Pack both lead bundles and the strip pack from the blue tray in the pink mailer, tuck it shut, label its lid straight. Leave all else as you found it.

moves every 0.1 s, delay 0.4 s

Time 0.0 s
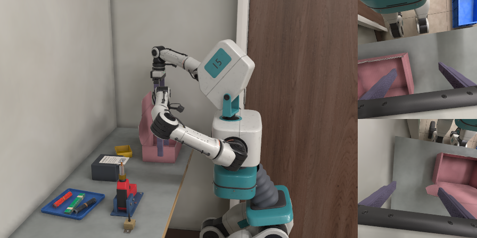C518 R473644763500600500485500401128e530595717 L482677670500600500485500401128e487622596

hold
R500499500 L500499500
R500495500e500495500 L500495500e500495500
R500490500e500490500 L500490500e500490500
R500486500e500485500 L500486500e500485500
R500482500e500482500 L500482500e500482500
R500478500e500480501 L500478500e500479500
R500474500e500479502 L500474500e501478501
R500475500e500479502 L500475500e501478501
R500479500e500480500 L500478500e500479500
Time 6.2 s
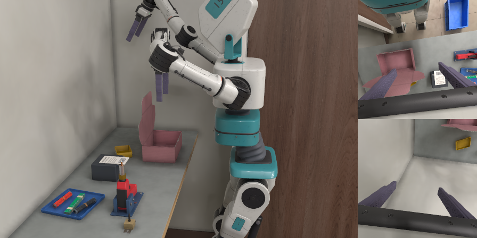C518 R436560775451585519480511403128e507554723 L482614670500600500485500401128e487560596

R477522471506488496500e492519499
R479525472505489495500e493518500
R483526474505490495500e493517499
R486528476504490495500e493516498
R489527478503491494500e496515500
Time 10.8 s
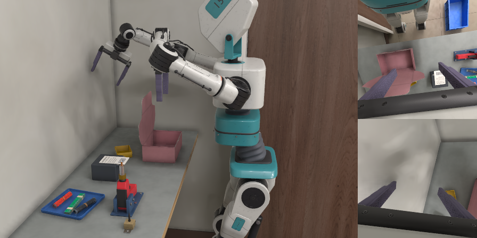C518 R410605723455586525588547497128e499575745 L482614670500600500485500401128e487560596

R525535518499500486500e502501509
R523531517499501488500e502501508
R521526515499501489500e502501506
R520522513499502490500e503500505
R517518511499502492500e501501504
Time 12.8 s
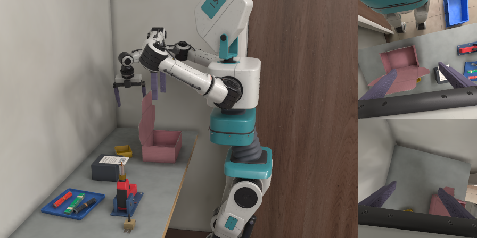C518 R437647755506596527600496491128e504575761 L477614678500600500478500403128e478560603

hold
hold
hold
L497503495
L492507489
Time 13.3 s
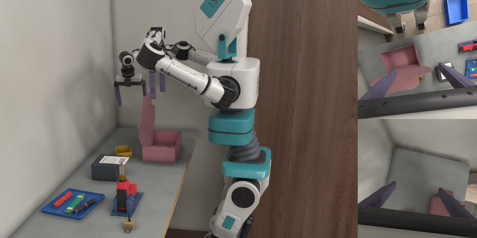C518 R438647756506596526599496490128e504575763 L476614679500600500477500403128e475560605

L483514479500499500500
L475520469500498500460
L470525460500494500460
L467528456499490500460
L465529454499485501500e507518461
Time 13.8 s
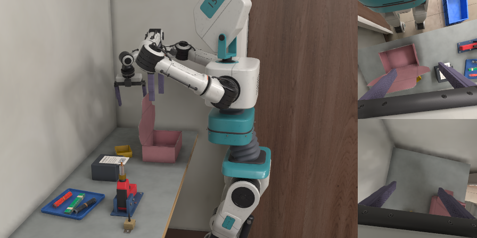C518 R438647757506596526599496490128e504575763 L474616676500600500477500403128e475561603

L464529454499481502460e510516463
L463529453499477502460e510518467
L463529453499474502460e510517472
L463529453498470502473e510515476
L464529454498467502500e508514482
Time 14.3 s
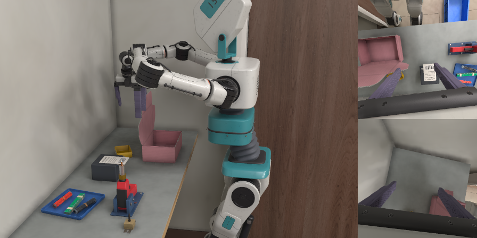C518 R438647756506596526599496490128e504575763 L457631653500600500495500400089e476572583

L464529454498465502500e508513484
L463529453499464502500e506514487
L463528453499464503500e504512491
L464528453498465503500e502510495
L464527452498467502500
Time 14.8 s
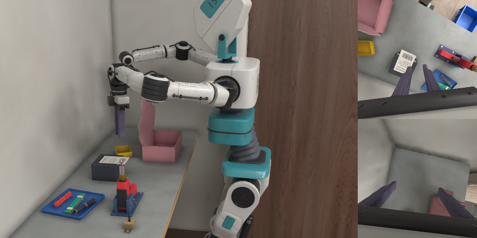C518 R438647756506596526599496490128e504575763 L438647627498600497548498412034e481581568

L463526452499471502500
L463527453499477502500
L465528456499483502500
L470531463499490502500
L477532472499495502500
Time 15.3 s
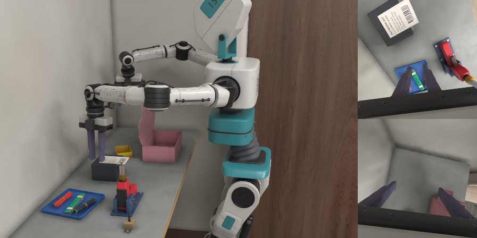C518 R438647757506596526599496490128e504575763 L419662600499600493592498460034e483587565

L486526484
Re500500500 L493517494e496506507
L496508500
hold
hold
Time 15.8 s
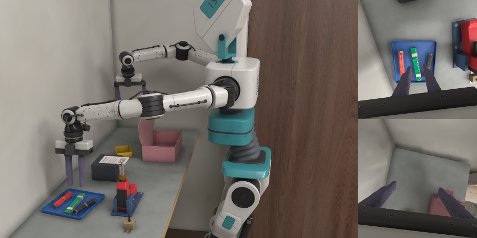C518 R438647756506596526599496490128e504575763 L404678579499600492599499483034e478596571

L500500501
L500501500500500500497
L500505498
L499510496500499500500
L498518495
L498524495500499500500
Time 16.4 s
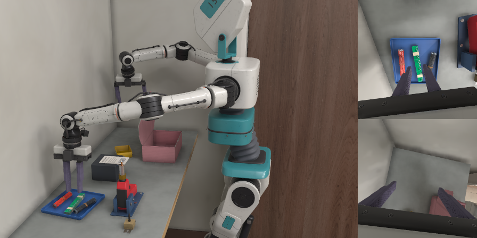C518 R438646756506596526599496490128e504575763 L403682579498600491598500482034e476598573

L500523497
L500517499
L500509500
L500503500500500500482
L500501500
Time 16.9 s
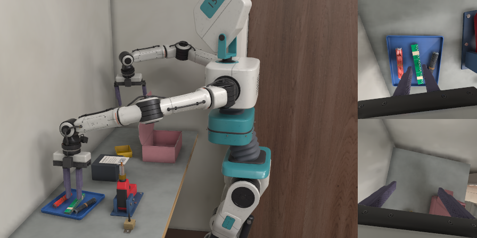C518 R438647756506596526599496490128e504575763 L403689576499600491599500484031e475602575

L500501500
L500501500
hold
hold
L500501500500500500492
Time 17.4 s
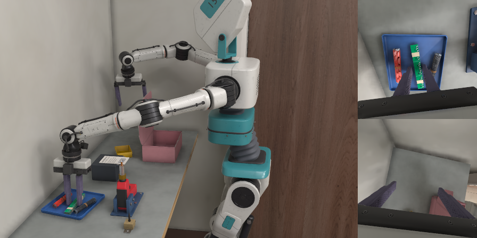C518 R438646756506596526599496490128e504575763 L403694576499600491599500484031e475605576

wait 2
L500495500
L502489502
L508477508500501500500
L515468516500503500500e511477479
L525466527500509500500e515476476
L535469537500514499500e518479476
L541474543501519499500e517484479
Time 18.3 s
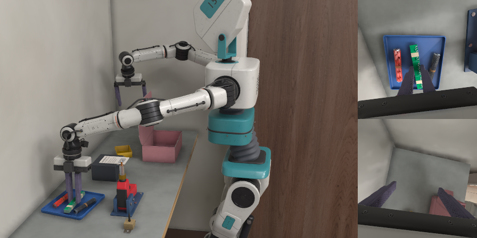C518 R438647756506596526599496490128e504575763 L403691577499600491599500484019e475604575

L546479546501523499500e514488484
L548482546500527499500
L549484546500530498500
L549486545500534498500
L550489545500537499500
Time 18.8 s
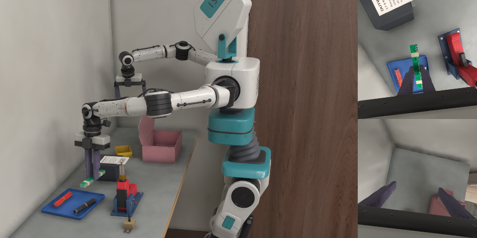C518 R438647756506596526599496490128e504575763 L420675595495600492592501460019e484593562

L550490544501540499500e497494505
L550492544500542498500e493491508
L547494544500544499500
L544496546500544499500
L541499549500544499500
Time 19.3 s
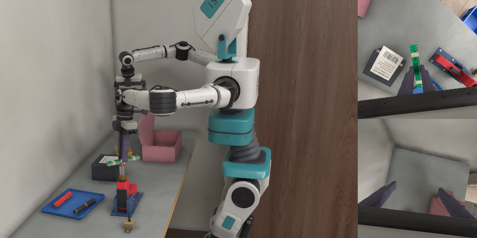C518 R438646756506596526599496490128e504575763 L446667620491599495552500414019e488590559

L538501553500543499500e474493540
L532503558501540499500e473494552
L526505563501536499500e474497561
L518507566501529499500
L512508567501522499500
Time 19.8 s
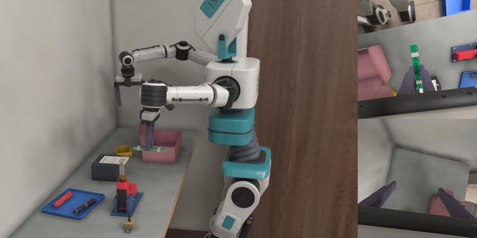C518 R438646756506596526599496490128e504575763 L469665646491600502473499404019e480586568

L505508568501514500500
L501509567501507501500
L499509561e502509557
L498508552e506507549
L497505537e506504533
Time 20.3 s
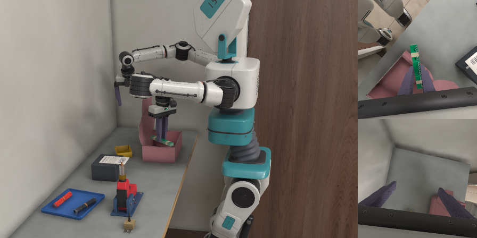C518 R438646756506596526599496490128e504575763 L480668680495600506426500433019e467586601

L497503522
L497502510
hold
hold
hold
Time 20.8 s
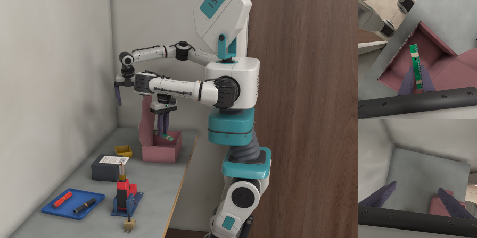C518 R438647757506596526599496490128e504575763 L479672707494600506423499436019e467590630

L500507500
L500517499
L500529499
L500538500
L500538500
L500531500
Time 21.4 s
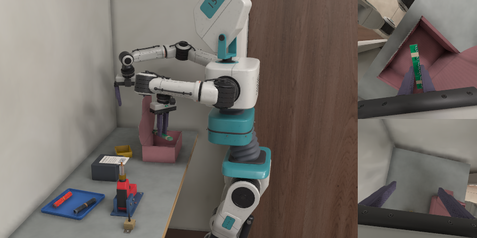C518 R438646756506596526599496490128e504575763 L478674709494600507424500435019e467591632

L500520500e501507502
L500510500500500500511
L500504500
hold
hold
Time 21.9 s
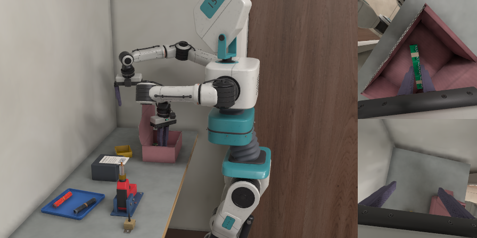C518 R438647756506596526599496490128e504575763 L478691708494600506424500435019e468602634

hold
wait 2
L500493500
L499483498
L498471493500499500500
L497463485500497500504
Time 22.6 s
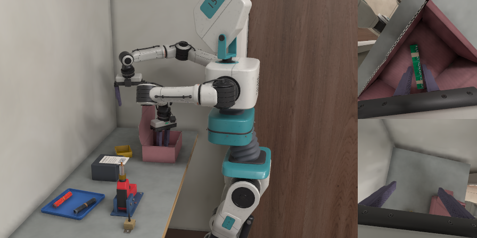C518 R438646756506596526599496490128e504575763 L479694708494600506424500435030e468602635

L494462471501492500500
L491467457501486501500e494475456
L486474446500479501500e497477449
L482481440500474501500
L478487437501469502500
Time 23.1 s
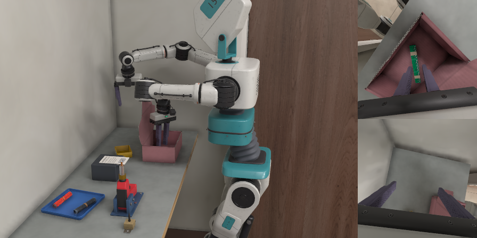C518 R438647757506596526599496490128e504575763 L478683705494600507425500434030e467596630

L474490437501466502500
L470494439501463502500e514496444
L466497440500461503500e517496449
L462499442500460503500e518500456
L459500444501460503500e518505463
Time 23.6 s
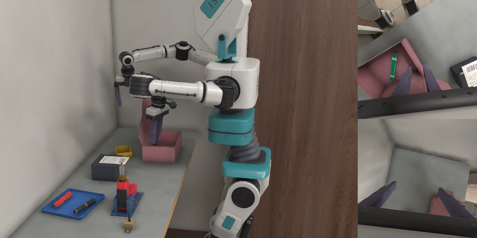C518 R438647757506596526599496490128e504575763 L470669677488599506458500409034e467586600

L457501446501461503500e517504469
L456503448501463503500e515504475
L453502450501466503500e511504483
L452503452501468503500
L451503453501472503500
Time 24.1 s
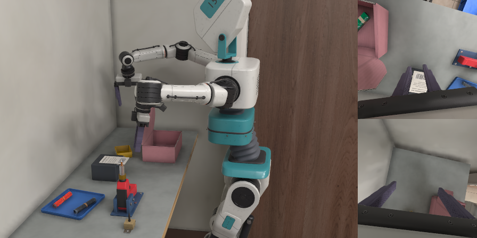C518 R438646756506596526599496490128e504575763 L452667644482598498529503404034e477586573

L450503454500475502500
L450503456500478502500
L450504457500482503500e493503509
L449507458500487503500e490503514
L450510460500492502500
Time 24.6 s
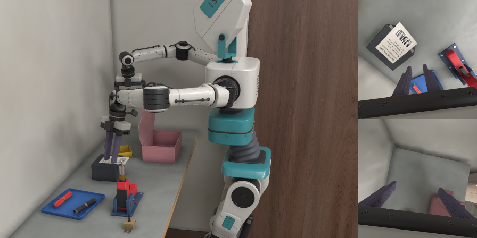C518 R438646756506596526599496490128e504575763 L427669617482598488579507440034e483589565

L457517466500496501500
L465522473
L477520483
L487515493
L494507499
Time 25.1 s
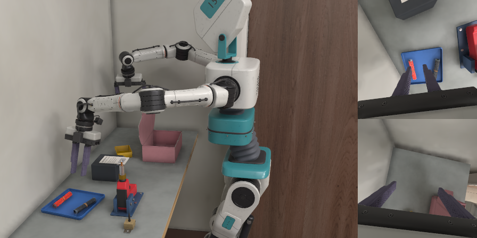C518 R438647756506596526599496490128e504575763 L401672592485597484594509468034e478592571

L498502501
L499500501500500501500
hold
L500501501
L499505500499500499500
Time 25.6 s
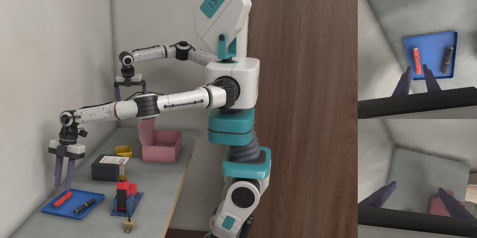C518 R438646756506596526599496490128e504575763 L390681583484597484594510469034e473599579

L499511499499500497500
L499520500499500496500
L499526499499500497500
L499523499
L499517500
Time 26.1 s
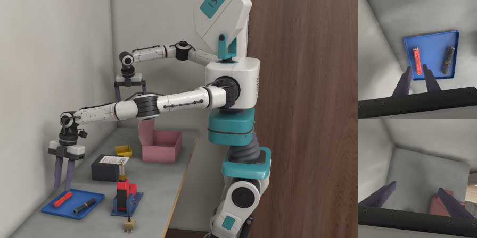C518 R438646756506596526599496490128e504575763 L390682583485597483595509469034e472600580

L499509500
L500503500500500500479
L500501500
hold
L500501500
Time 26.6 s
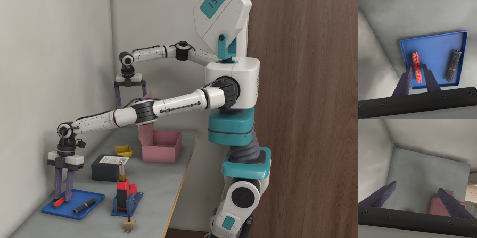C518 R438646756506596526599496490128e504575763 L390693583488598482595505469034e470607589

hold
hold
hold
L500500500500500500493
L500500500500500500504
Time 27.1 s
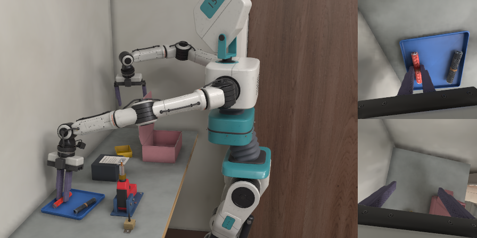C518 R438646757506596526599496490128e504575763 L389694583488598482595505469018e470608589

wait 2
L501495500
L502489501
L508478505500501500500e504478481
L516469512500503500500e509473470
L528469519500506499500e514474464
L536473525500509499500e516478467
L542478531500512499500e519481469
L548482536500515499500e516487475
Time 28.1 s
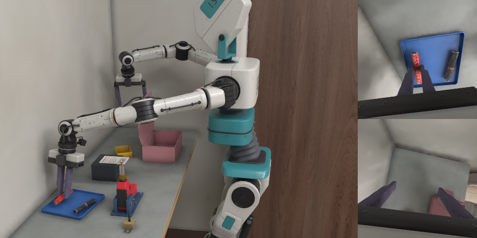C518 R438647756506596526599496490128e504575763 L391689584488598482595506468018e471603585

L551485539499518498500e514490481
L551487541499519498500e510491488
L550488542499521498500e507493492
L550488544500522498500e502493499
L550490544500523498500e499492503
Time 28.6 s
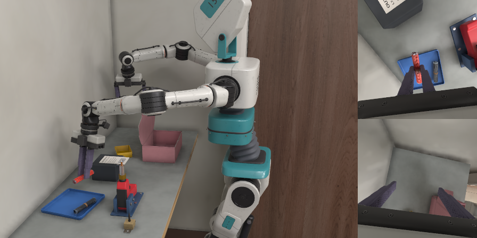C518 R438646756506596526599496490128e504575763 L410675599484597484587506451018e480592567

L549491545499524499500
L549493546499525499500
L548494547499525498500
L548496548499524498500
L547498550500524499500e480493538
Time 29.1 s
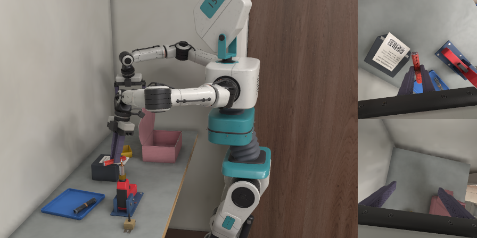C518 R438647756506596526599496490128e504575763 L437669622480597489561504421018e484588564

L543501552500524499500e479492545
L538503555500523498500e480494554
L531506559500520498500
L522508561500516499500
L514509559500510500500
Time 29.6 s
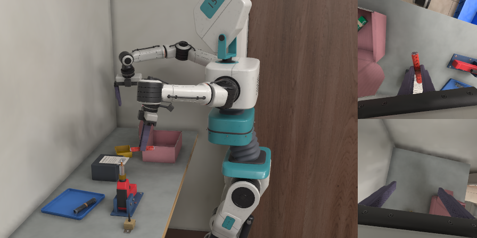C518 R438646756506596526599496490128e504575763 L462666648478597496520501402018e475584577

L507509555501504500500
L502508542
L499505526501501500500
L498502512
L499501504
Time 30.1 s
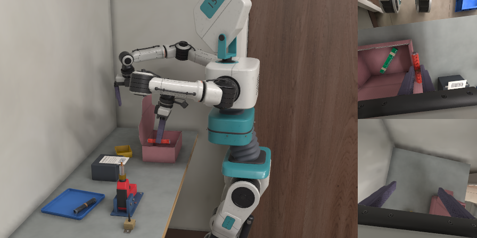C518 R438646756506596526599496490128e504575763 L476669679479598501488499401018e466585609

Le500498500
hold
hold
L500508500
L500517500
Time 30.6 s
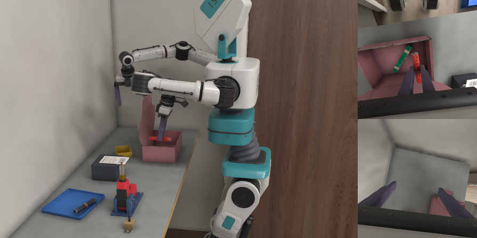C518 R438646756506596526599496490128e504575763 L477672692479598503486500401018e466588621

L500529500
L499538500e499520504
L499538500e500520506
L500531500e501516505
L500520500
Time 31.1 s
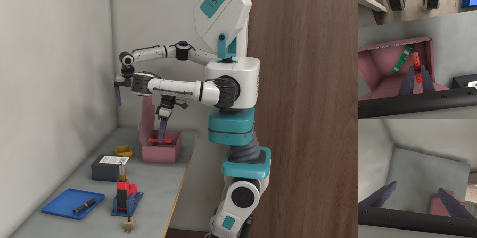C518 R438647756506596526599496490128e504575763 L477675692480598503486500401018e466590622

L500510500501500500511
L500504500
L500502500
hold
hold
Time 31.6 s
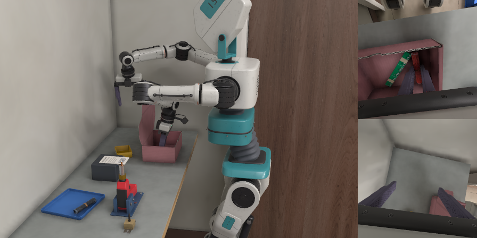C518 R438647757506596526599496490128e504575763 L476693692479598503486500401018e466599625

hold
hold
hold
L500492500
L500482500500499500504
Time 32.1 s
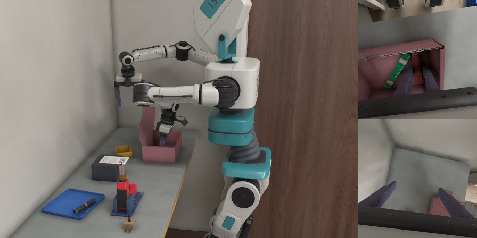C518 R438646756506596526599496490128e504575763 L476694692479598503486500401029e466600625

L501469499500497500500
L502459496500494499500
L499458484500486498500e499476483
L494465470500477498500e499477472
L485476455501474497500e500486455
L477485445501474497500e503492442
